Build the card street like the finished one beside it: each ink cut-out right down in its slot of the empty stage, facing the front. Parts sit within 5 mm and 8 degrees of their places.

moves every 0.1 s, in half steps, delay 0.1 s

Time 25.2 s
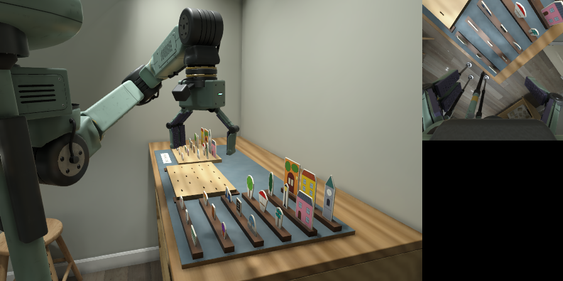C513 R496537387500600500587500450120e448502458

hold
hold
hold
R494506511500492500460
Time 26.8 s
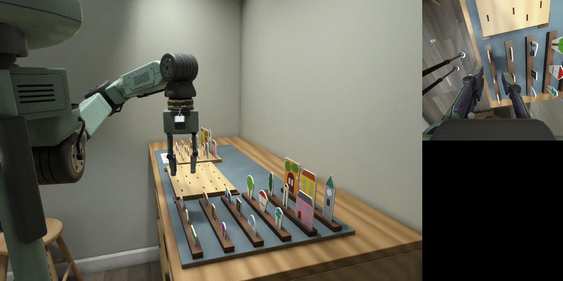C513 R482555413500600500599500510033e413514468

R492556514500478500500
R497546505500488500500
R499532502500496500500
R500522500
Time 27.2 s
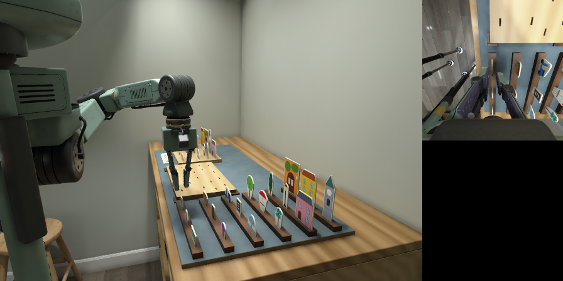C513 R480567417500600499597500526016e407519468

R500514500
R500510500
R500506500
hold
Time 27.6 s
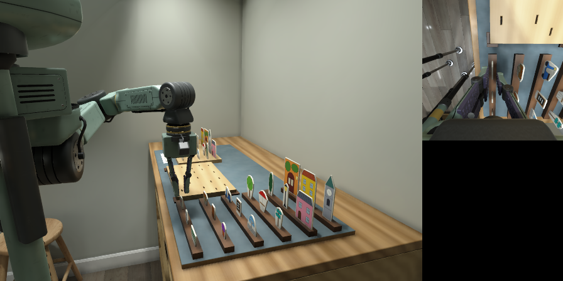C513 R480571417500600500597500526016e407521469

hold
R500500500
hold
R500502500
R500514500
R500526500
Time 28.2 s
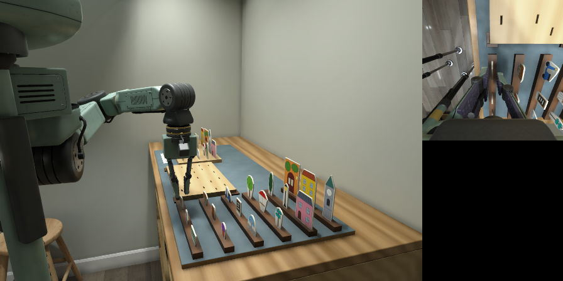C513 R480571417500600500597500526016e407521469

R500530500
R498526499
R498516499
R500506500
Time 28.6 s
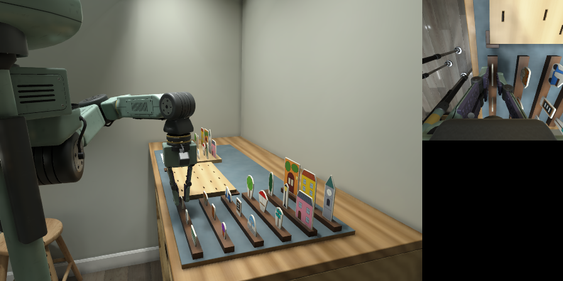C513 R480577417500600500597500526016e406524469

hold
R500500500500500500484
hold
hold
hold
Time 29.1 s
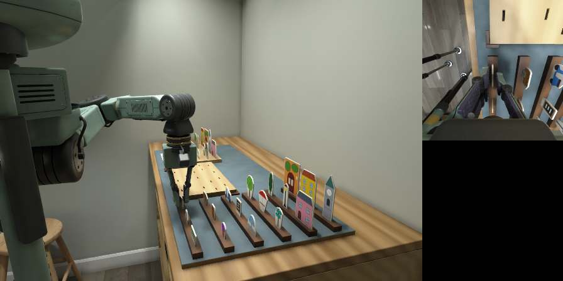C513 R480577417500600500597500526010e406524469

hold
hold
hold
hold
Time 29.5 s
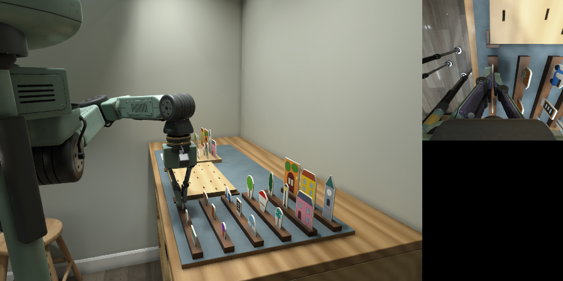C513 R480577417500600500597500526002e406524469

R500498500
R500488500
R500474504
R499464518
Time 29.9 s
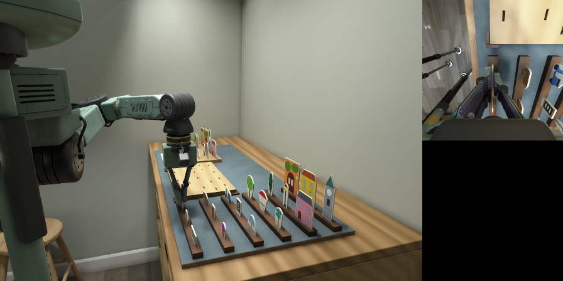C513 R480577417500600500597500526002e406524469

R497458539
R492466569
R492476591502500501500e441488486
R490490597e442478482
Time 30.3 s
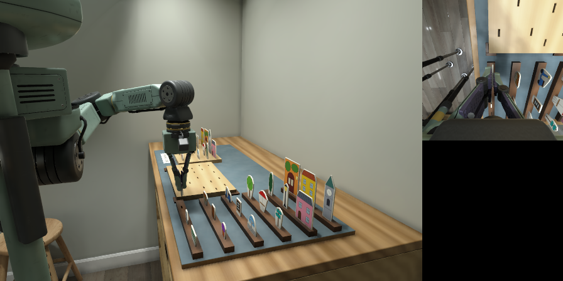C513 R479569425500600499597500526002e401522468

R493500585e458488486
R495514559e476506494
R498524533
R499524511
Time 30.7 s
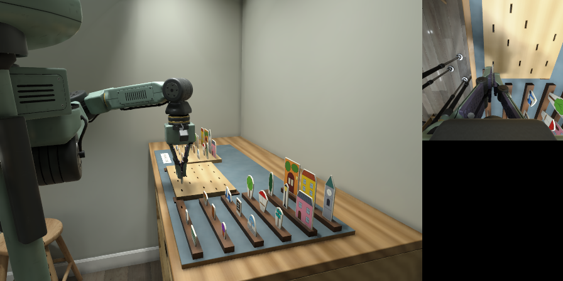C513 R477568442500600500597500526002e391521465

R499518502
R500512500
R500508500
R500504500
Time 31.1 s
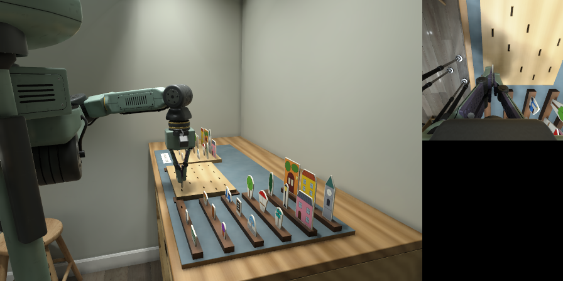C513 R477573444500600500597500526002e390523465

R500502500
R500502500
hold
hold
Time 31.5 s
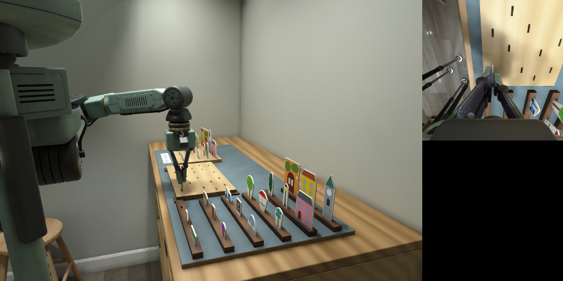C513 R477573444500600500597500526002e390523465

hold
R501502498
R501504498
R501510498
R500512500
R500516500
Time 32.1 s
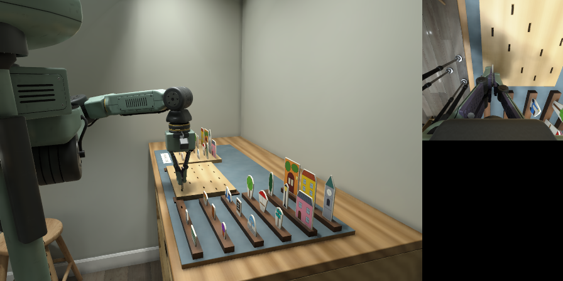C513 R477574443500600500597500526002e390524465

R500516500
R500516500
R500514500
hold
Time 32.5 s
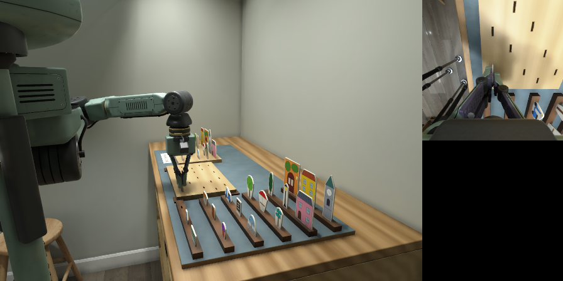C513 R477577443500600500597500526002e390525466

hold
R500506500500500500510
R501502498
hold
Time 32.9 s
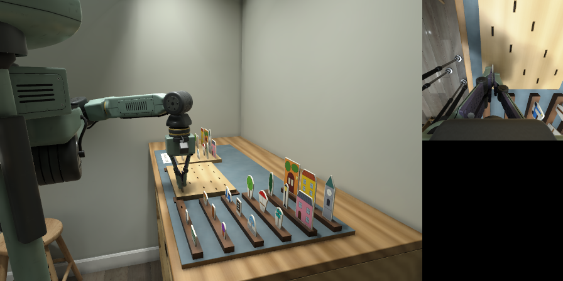C513 R477577443500600500597500526003e390525466

hold
hold
R499496502
R500484500
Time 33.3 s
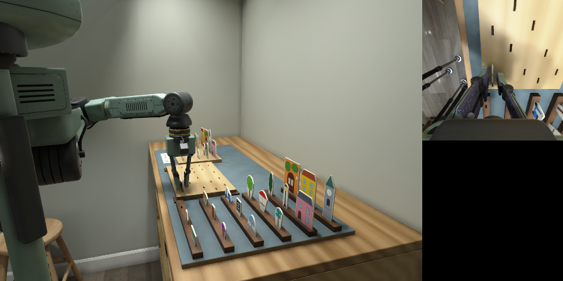C513 R477577443500600500597500526016e390525466

R499468497
R502452488
R505442471
R510452444
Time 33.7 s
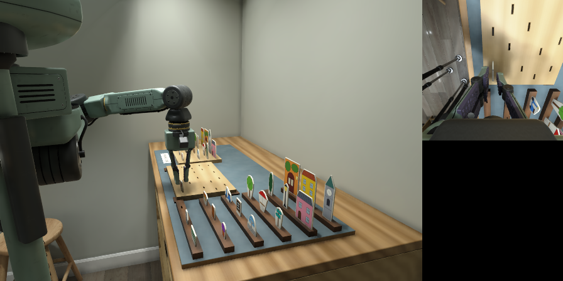C513 R477571442500600500597500526016e391522465

R514470419
R518486400
R520494392
R519498390
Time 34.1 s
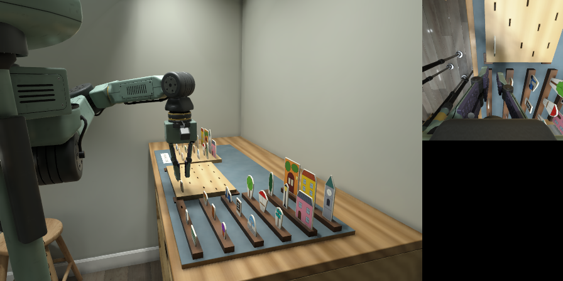C513 R480564427500600501597500526016e400514466

R519500390
R517508402
R514518416e582492496
R510524444e568526505
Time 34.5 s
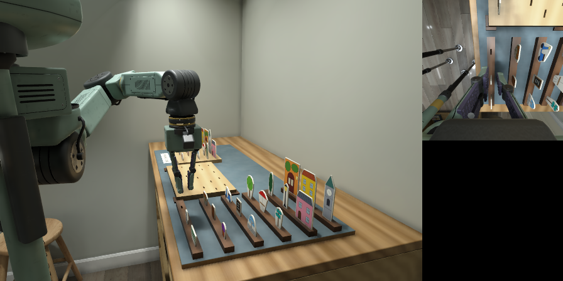C513 R484564405500600501597500526016e418506465

R506528469e544532508
R503524490
R500518496
R501512498
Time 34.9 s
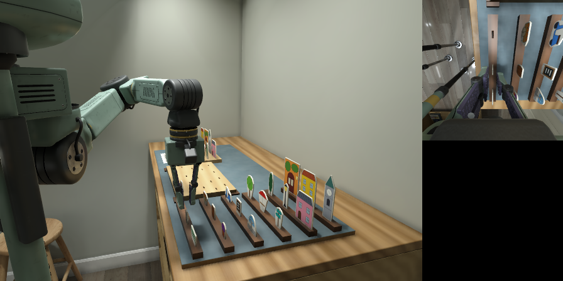C513 R485569397500600501597500526016e428509466

R500508500
hold
hold
hold
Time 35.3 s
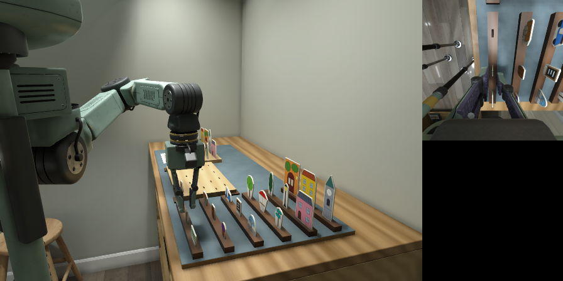C513 R485571396500600500596500526016e428510466

R500514500
R502528501
R502534501
R500530500
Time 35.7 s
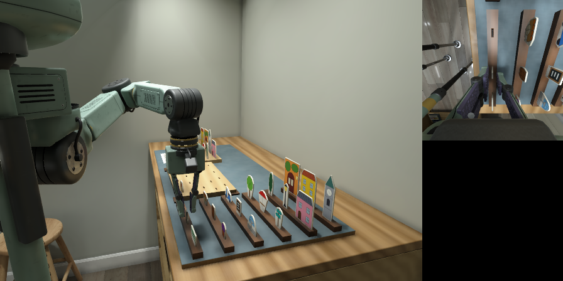C513 R486575397500600500597500526016e428511466

R498516499
R499506502
hold
R500500500500500500484
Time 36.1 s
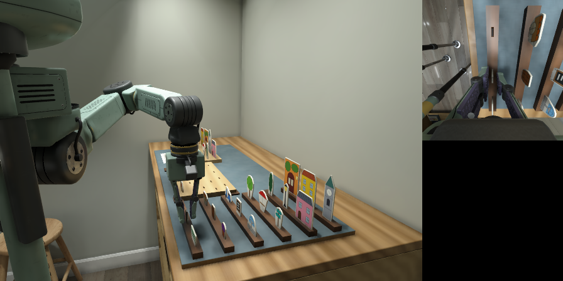C513 R485578397500600500597500526016e429513467

hold
hold
hold
hold
